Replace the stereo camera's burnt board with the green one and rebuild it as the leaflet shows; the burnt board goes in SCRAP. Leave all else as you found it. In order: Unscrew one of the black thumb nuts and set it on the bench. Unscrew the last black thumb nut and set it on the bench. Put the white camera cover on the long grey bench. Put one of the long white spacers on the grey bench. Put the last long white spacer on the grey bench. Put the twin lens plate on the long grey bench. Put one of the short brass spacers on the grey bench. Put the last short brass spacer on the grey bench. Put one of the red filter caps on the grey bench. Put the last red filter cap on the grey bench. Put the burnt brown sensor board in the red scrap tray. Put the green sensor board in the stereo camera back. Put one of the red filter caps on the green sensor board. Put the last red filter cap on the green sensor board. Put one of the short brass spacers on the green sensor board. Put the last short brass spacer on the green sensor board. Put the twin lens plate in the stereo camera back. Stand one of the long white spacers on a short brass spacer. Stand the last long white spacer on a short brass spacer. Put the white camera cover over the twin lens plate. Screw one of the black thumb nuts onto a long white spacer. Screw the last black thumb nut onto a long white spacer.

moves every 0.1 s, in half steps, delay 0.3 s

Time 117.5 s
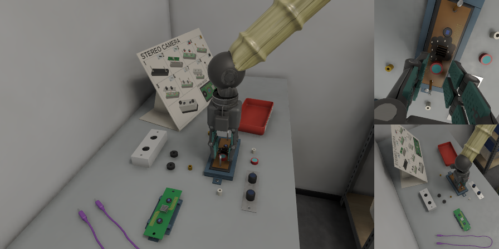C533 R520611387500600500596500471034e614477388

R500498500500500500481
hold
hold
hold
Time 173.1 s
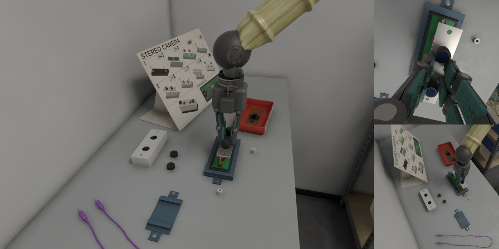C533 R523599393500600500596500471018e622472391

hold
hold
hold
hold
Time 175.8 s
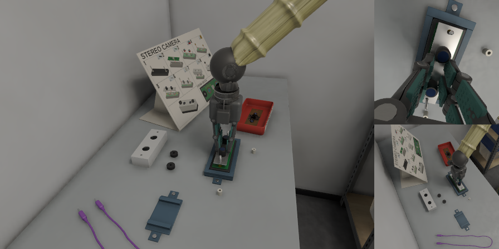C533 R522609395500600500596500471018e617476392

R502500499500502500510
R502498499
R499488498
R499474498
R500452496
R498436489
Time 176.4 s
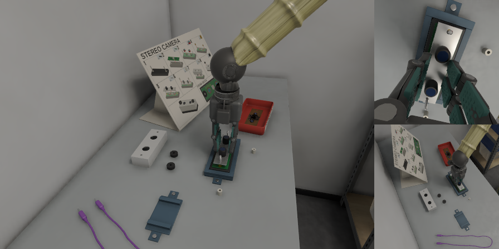C533 R522608395500600500595500470028e617475391

R494444466e517478485
R488464442e502484476
R482494424e482492459
R481514411
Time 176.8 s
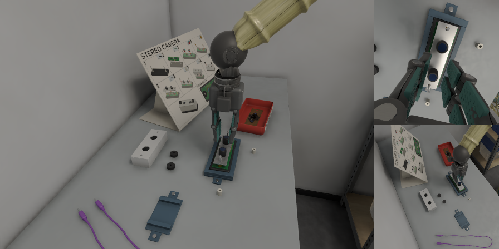C533 R522597391500600500595500470028e621470389

R481524406
R480524409498500501500
R483530419
R486536431e469516468
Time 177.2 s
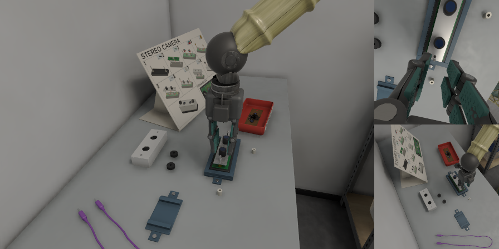C533 R518598373500600501595500470028e616469377

R490540452
R495538473
R498528489
R501518497
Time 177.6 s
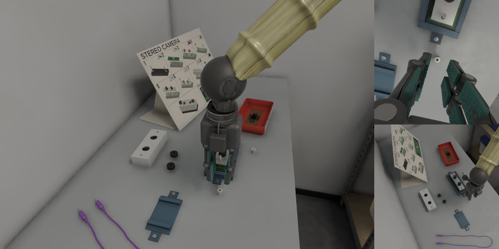C533 R515606358500600500595500470028e609473369

R500510500
hold
hold
hold
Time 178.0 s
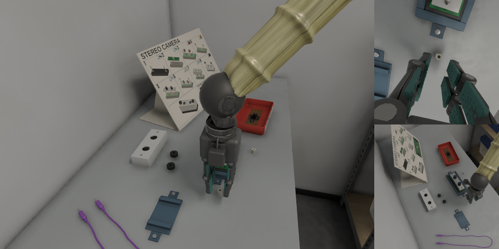C533 R514611356500600500595500470028e606475368

hold
R500510500
R500522500
R500532500
R500536500
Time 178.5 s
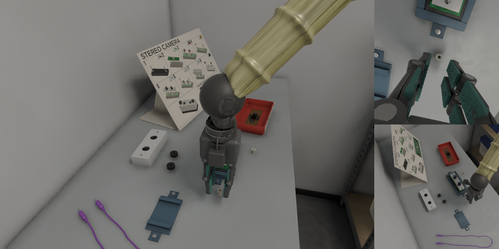C533 R514611356500600500595500470028e606475368

R502530499e487516506
R500518500
R500506500500500500500
hold
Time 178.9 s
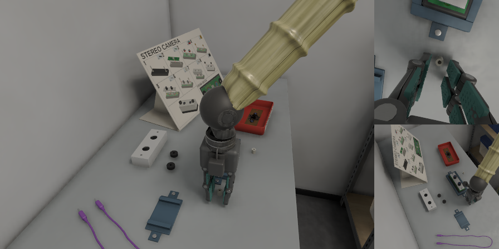C533 R514619356500600500595500470028e602478368

R500500500500500500480
R500500500
hold
hold
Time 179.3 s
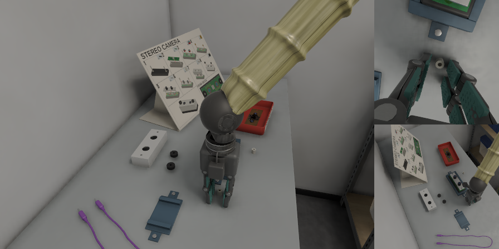C533 R514619356500600500595500470023e602479369

hold
R500500500500500500496
hold
hold
R501488506
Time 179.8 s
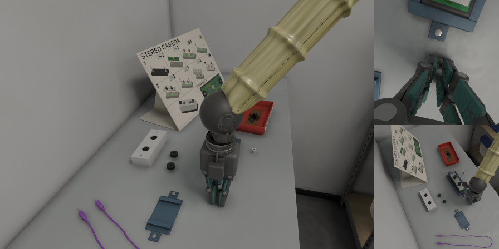C533 R514619356500600500595500470011e602479369

R503474517
R506454536
R506440552
R506436557e539478537
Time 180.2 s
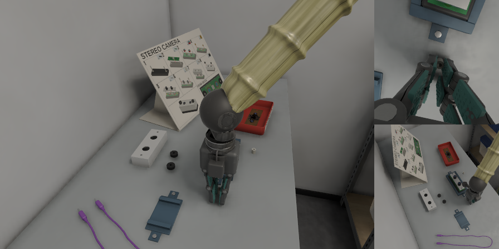C533 R515617358500600500595500470011e604478370

R507442554e536482537
R506456548
R505474539
R501496525
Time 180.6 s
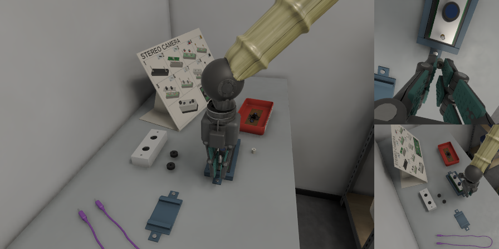C533 R516604370500600499595500470011e612473377

R500510512
hold
hold
hold
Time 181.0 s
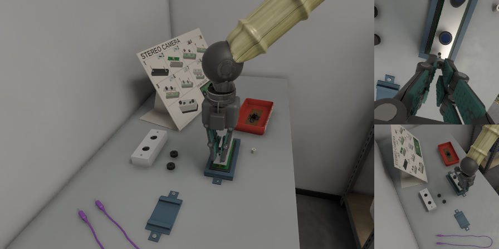C533 R516602376500600499595500470011e614472380

hold
R500502500
hold
R501504502
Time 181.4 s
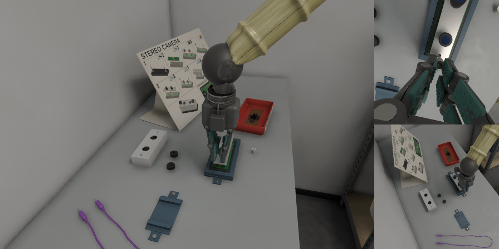C533 R517602376500600500595500470011e614472380

R501506502
R500506500
R501506497
R501506497
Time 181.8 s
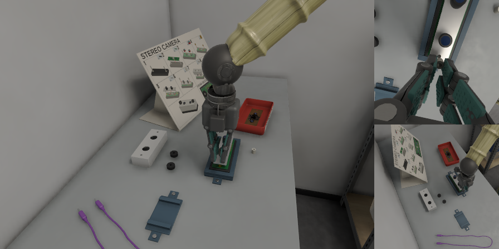C533 R517603376500600500595500470011e614473380

R500506500
R500506500
R500506500
R500508500
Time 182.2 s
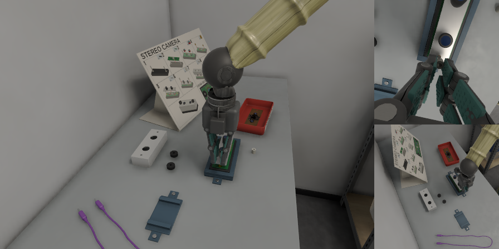C533 R517604376500600500595500470011e613473380

R500510500
R500510500
R502508499
R502508499
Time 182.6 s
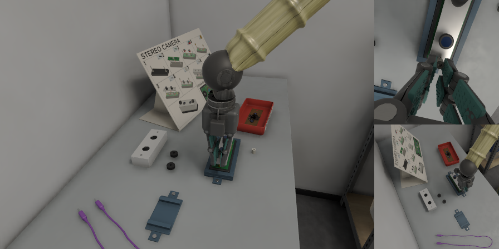C533 R517606376500600500595500470011e612474380

R500508500
R500510500
R499510498
R499508498
